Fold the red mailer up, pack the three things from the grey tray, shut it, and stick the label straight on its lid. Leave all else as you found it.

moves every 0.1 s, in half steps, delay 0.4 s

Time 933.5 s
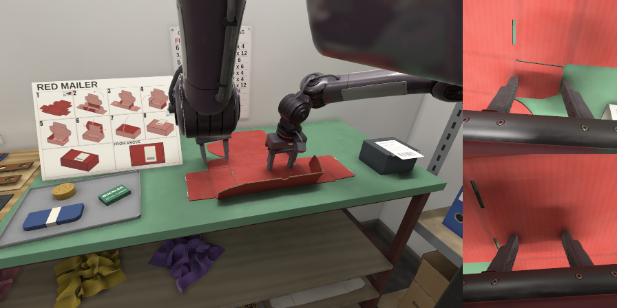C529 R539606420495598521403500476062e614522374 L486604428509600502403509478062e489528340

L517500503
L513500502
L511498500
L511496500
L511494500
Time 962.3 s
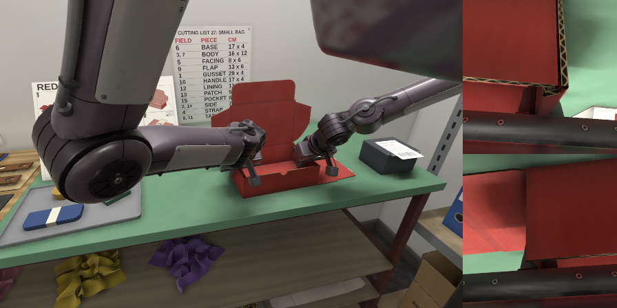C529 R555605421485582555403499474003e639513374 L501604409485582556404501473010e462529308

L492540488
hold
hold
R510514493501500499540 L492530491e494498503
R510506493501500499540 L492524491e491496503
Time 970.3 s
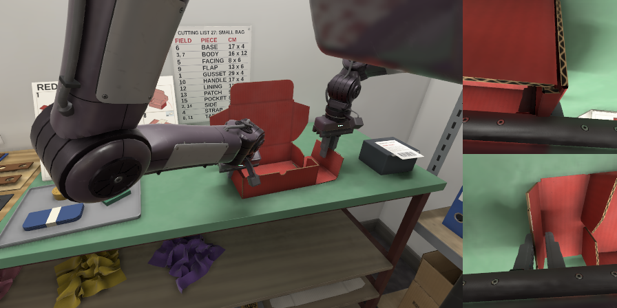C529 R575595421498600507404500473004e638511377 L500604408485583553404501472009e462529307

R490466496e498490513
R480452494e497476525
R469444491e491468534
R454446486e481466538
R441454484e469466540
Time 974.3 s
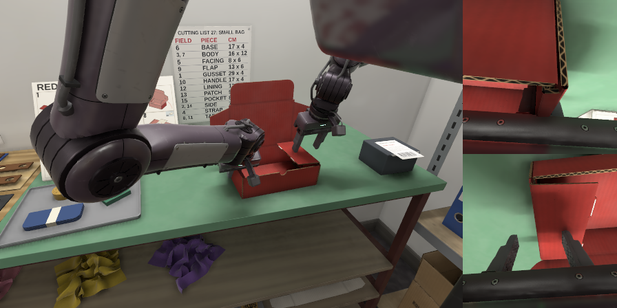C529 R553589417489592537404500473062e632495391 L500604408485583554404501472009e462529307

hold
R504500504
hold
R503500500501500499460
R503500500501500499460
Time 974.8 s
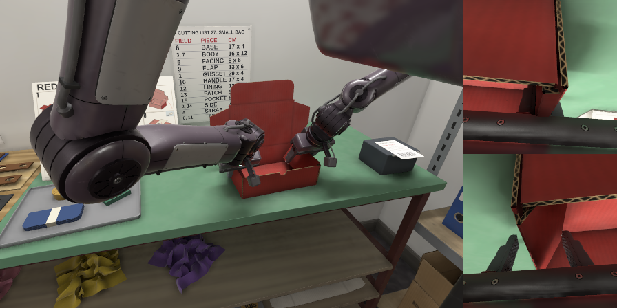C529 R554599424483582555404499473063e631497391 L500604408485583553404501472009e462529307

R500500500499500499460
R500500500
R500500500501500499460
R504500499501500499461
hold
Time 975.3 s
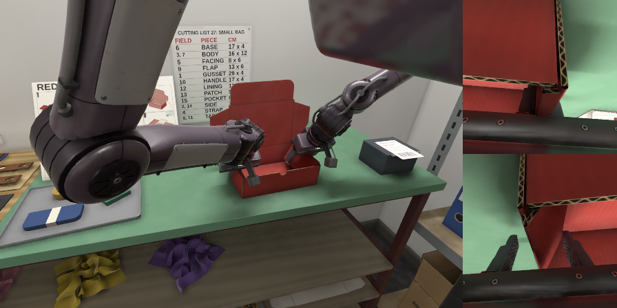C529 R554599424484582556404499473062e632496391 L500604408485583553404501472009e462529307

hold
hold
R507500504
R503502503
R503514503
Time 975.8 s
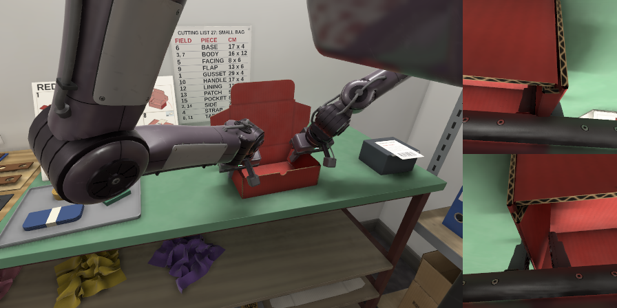C529 R553599423483582555404499472018e632497391 L500604408486583554404501473009e462529307

R504526504
R506536500
R509540497
R510536496
R513538493e489508500
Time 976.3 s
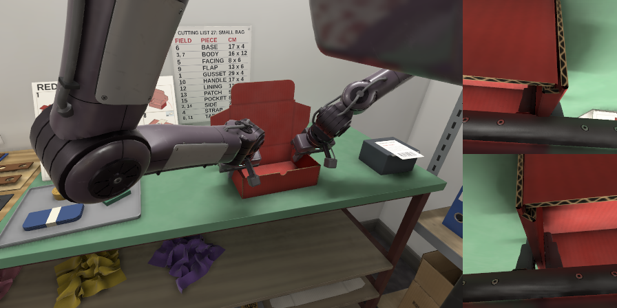C529 R554601424483581556404499473010e631497391 L500604408486583554404501473009e462529308

R513538493
R516540493
R514540495
R514542495
R514540495
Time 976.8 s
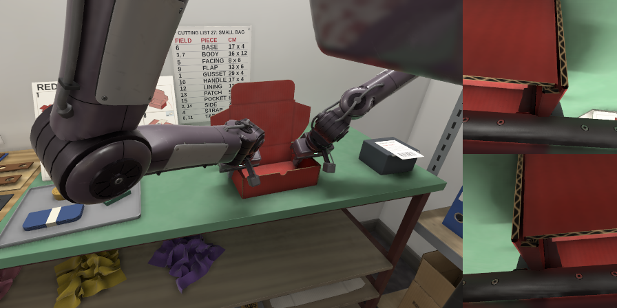C529 R554604424484582555404499473010e629499391 L500604408486583554404501473009e462529308

hold
hold
R510526496 L496514496
R506514497 L497508497
R501504499 L496502498
R500498500508500503500 L497498500
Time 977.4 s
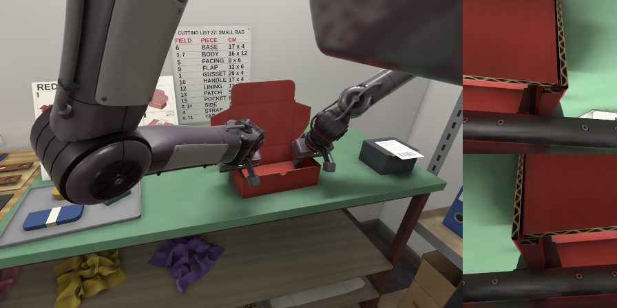C529 R554604424485583553404499473010e629499390 L500604408486583554404501473009e462529308

R498496504508502503500 L497498508506502503500
R498498507507504502500 L495498515504504502500
R500500508506504500500 L495500518504504502500
R501502507504504502500 L497502517504504502500
R501502504504504502500 L497502511
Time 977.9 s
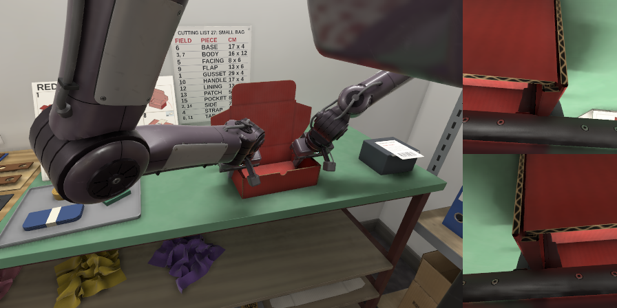C529 R554604424485583553404500473010e630499390 L500604408485583554404500473010e461529307

hold
hold
L499502501501500501500
hold
hold
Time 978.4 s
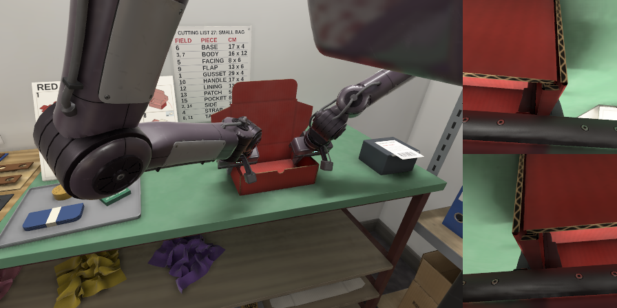C529 R554603425487583555403500477010e630500390 L500603412487582555403500477010e462529309

B500501500
B500509500
L497502500 B500523500
B500536500
B501541501
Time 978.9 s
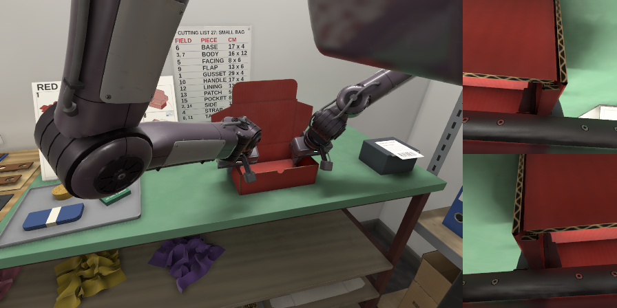C529 R554603425487582555403500477010e630500390 L500603412487582555403500477009e462529309

B501538501
B500526501
hold
hold
hold
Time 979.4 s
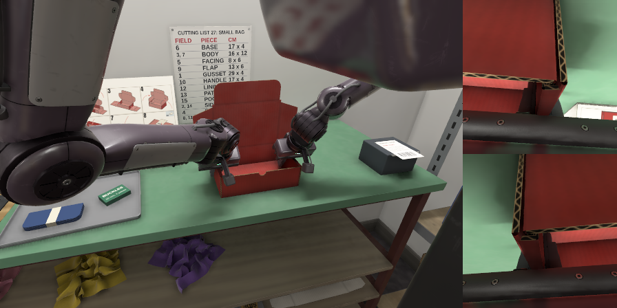C529 R536603422487582555403500477010e612500386 L481603409487582555403501477009e444529305

hold
hold
hold
hold
hold
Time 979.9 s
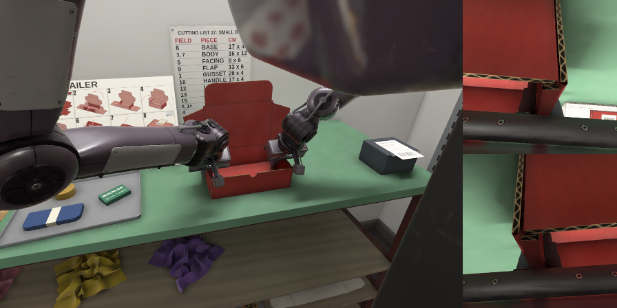C529 R536603421487582555403499477010e610500386 L481603408487582555403500477009e443529305

hold
hold
R503500497500500500540 L500500497501500501540
R503500494503500500540 L500502497501500501540
R503500494504500502540 L500502497503500500540
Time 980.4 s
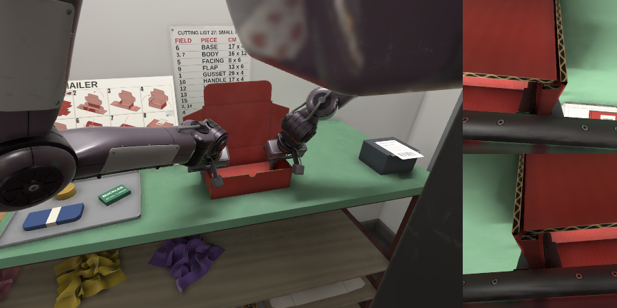C529 R535603421487582555403500477010e610500386 L480603408487583555403500477009e442529304

R503496494503500500540 L500496497503500500540
R502474496503500500537 L500474497501500501540
R499444499 L503444497501500501540
R502418493497500500500e533474499 L503418492497500500540
R507408485493496498500e537470498 L496410482493498498540
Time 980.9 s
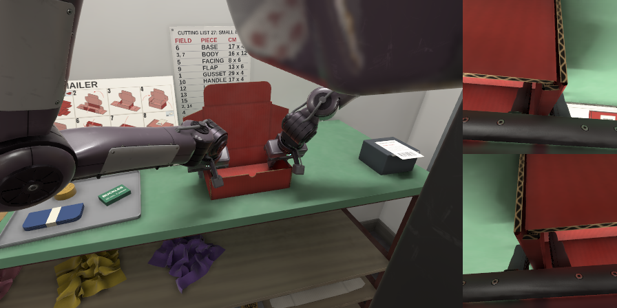C529 R535603421487583555403500477039e611500385 L480603408487582555403500477036e442529304

R517424486496484498500 L461434462490488496540
R529450487499470499500 L425464447487478493529
R533460488500464497500 L408480441487474493500
R534460487499462499500 L402484444487474493500
R534462487499462499500 L398488454486474491500
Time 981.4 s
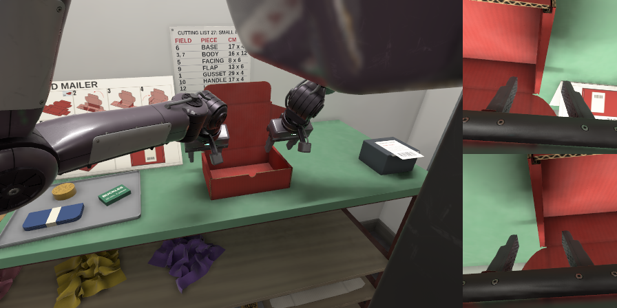C529 R537584419484584552404500472062e621492385 L477585404486585551404501473077e440528297

R533462488500462500500 L392494462485472493500
R533462488499462499500 L390498472485472493500
R531462492499464499500 L390502480486472491500
R524462499499464499500 L390502483487472493500
R518462505499464499500 L397508485486472494500
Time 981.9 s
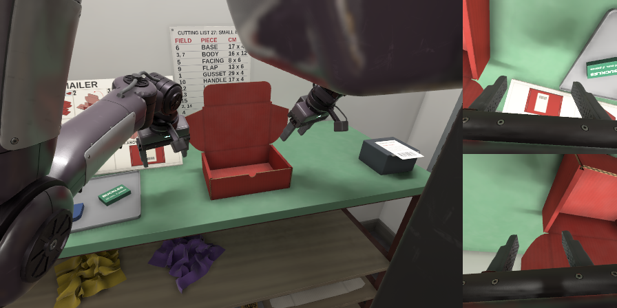C529 R546573415468584543420501440062e637479378 L449580390483592536413503450092e459533281

R515462513499462499500e514470489 L425542488486472491500
R511462520500462500500 L456568492486472491500
R506462527500464500500 L480550494490482496500
R505462531500464497500 L494516497
R503462533500464497500
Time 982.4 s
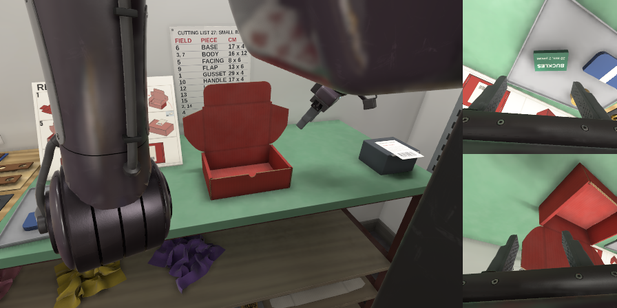C529 R552564416457585531443501418062e645472371 L424583386482596520428501431092e470537293

R505464531499464499500
R502468531499462499500
R498476530499462499500
R489492527499464499500
R482510522500464497500
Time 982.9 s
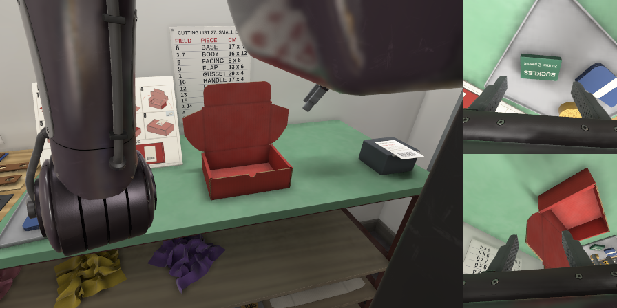C529 R554554424450586514475501403062e645467372 L420592385484598513435500424092e466537297

R477524519501464499500e441496551
R474530516500466500500
R483520508500478500500
R496508498
hold
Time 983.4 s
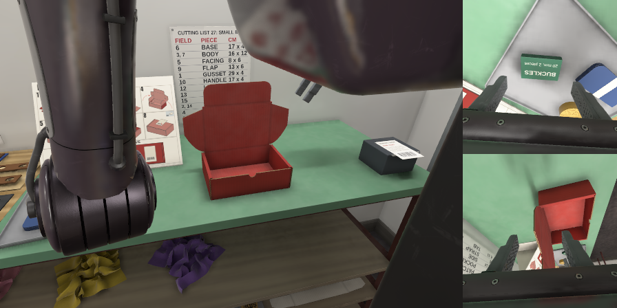C529 R551553433450586493514500401062e633464384 L420591385484598513435499424092e466537297

hold
hold
hold
hold
R500500497
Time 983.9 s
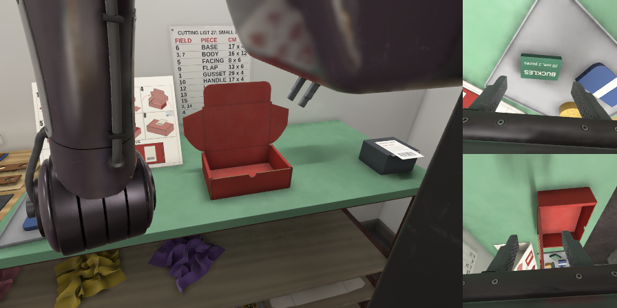C529 R549555434451586488524500403062e628464388 L420591385484598513435500424092e466537296

hold
hold
hold
hold
L497524500
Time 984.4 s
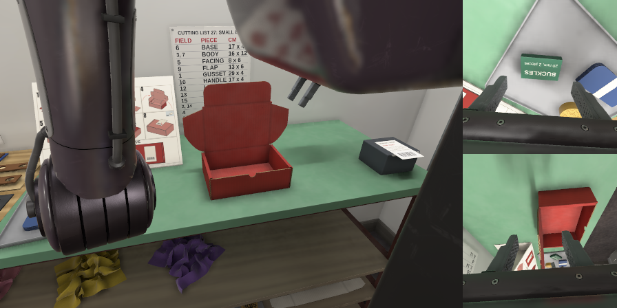C529 R549556434451586488523500403062e628465388 L420592385484598513435500424092e466537297

L493548501
L493552498e469494499
L499544499e475496499
L500530497e483498502
L500518497
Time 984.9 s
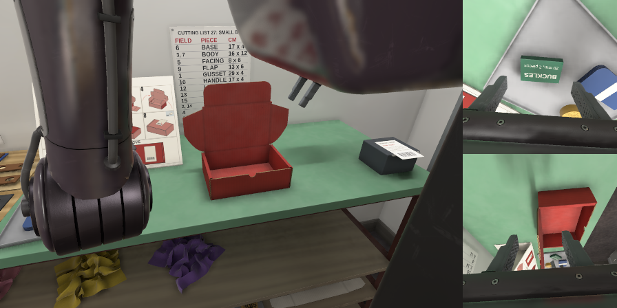C529 R549556434451586488523500403062e628465388 L420595385484598513435499424092e465537296

hold
L501500499
hold
hold
hold
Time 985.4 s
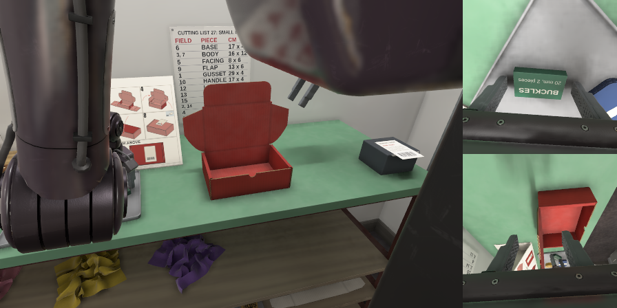C529 R549556434451586488523500403062e628465388 L419605385484598513435499424092e460536296

hold
hold
hold
L500498497500500500474
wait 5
L501474499501502499500
L501432499501506499500
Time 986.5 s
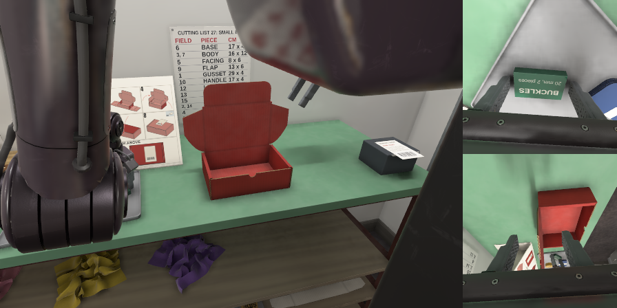C529 R549556434451586488523500403062e628465388 L419604385484598513435499424070e460536296

L511406497500510500500
L527402496499516501500
L551424496499524501500
L574456496500532500500
L589482495500536500500
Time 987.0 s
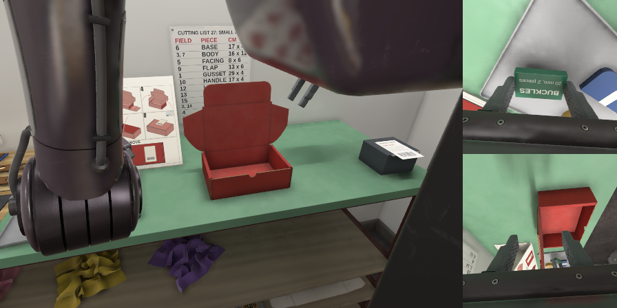C529 R549556434451586488523500403062e628465388 L419595385485598514433500426069e463536296

R500498497 L594494494500536500500
L596498494499536499500
L600500498500534497500
L602502502501530499500
L603502510500524500500
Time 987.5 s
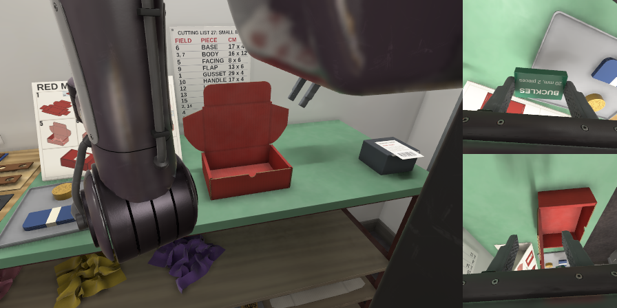C529 R549556434451586488523500403062e628465388 L437581385488598518415499447069e476538296

L603504515500518500500
L600504521501510499500
L600506524500504497500
L600506526499504499500
L598506528
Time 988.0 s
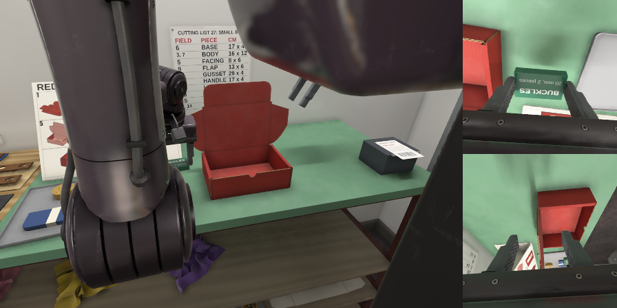C529 R549556434451586488523500403062e628465388 L466581386493598520404499472069e477537289

L598506528501502499500
L576504522
L535500508
hold
hold
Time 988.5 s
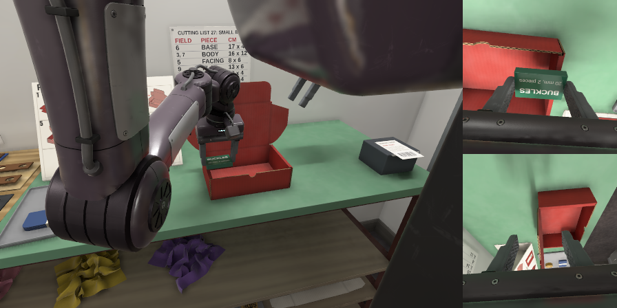C529 R549556434451586488523500403062e628465388 L496584394494598520403499476069e469537300

hold
hold
L500534500
L499566501e464492526
L494578503e458490529
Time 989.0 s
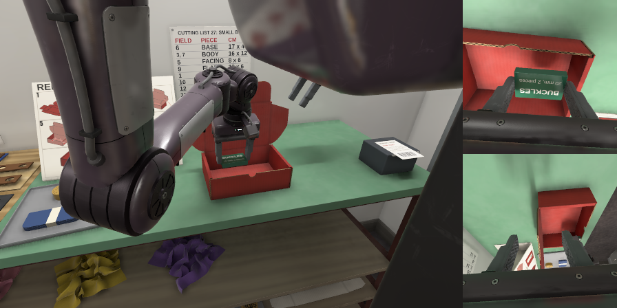C529 R549556434451586488523500403062e628465388 L501584395495598520403500476069e469537302

L496574501
L496558498
L497536497
L499516496
hold
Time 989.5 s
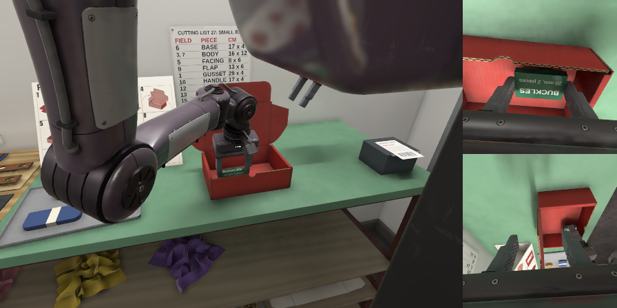C529 R549556434451586488523500403062e628465388 L500600397495598520403500476069e461536307

hold
hold
L499500499500500500515
hold
hold
hold
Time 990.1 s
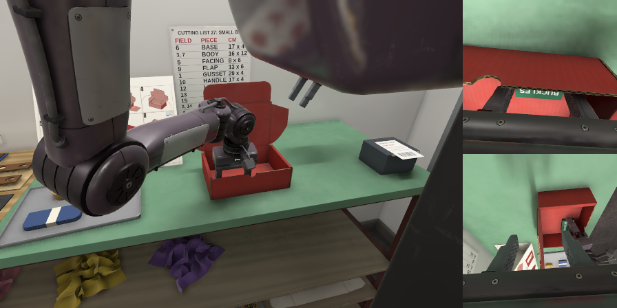C529 R549556434451586488523500403062e628465388 L500605396495598520403500477069e460535308

hold
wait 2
Le493496515
L500498497e481490529
Le476486536
Le476484539
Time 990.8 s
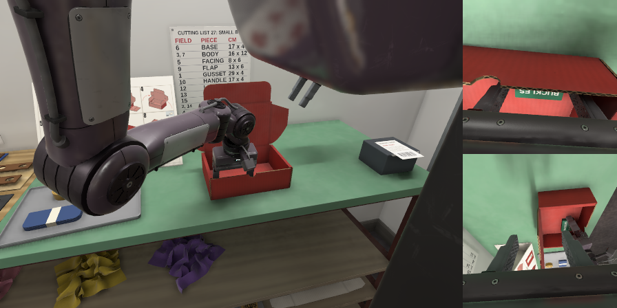C529 R549556434451586488523500403062e628465388 L500605397495598520403500477084e460535309

Le476482542
Le475480543
Le476476545
Le476474548
Le478470549
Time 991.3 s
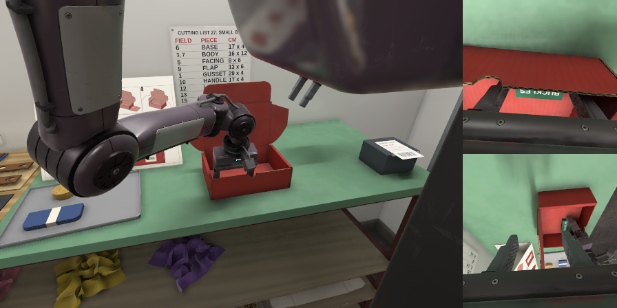C529 R549556434451586488523500403062e628465388 L500605397495598520403500477084e453531317

Le479468550
L499498499e480464552
L499492499e483464546
L499466499e491476528
L499438496500504500500e491484517
